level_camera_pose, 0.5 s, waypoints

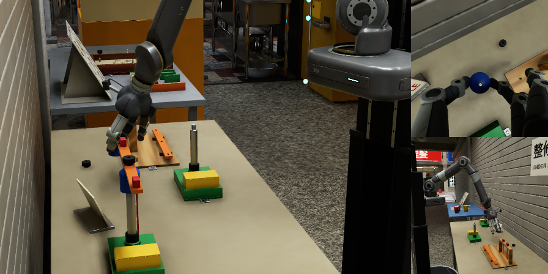R -251 591 1790, -41 90 14, 32 0 95, 36, tips 0 -31 175, 30 103 172, 0 29 178, -30 104 172. Base. Camera 714, 0 31 95, 100 1 0
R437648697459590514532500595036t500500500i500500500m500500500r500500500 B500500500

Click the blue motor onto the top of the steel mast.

R463632696459590513532500595021t500526490i500491504m500459482r500491504
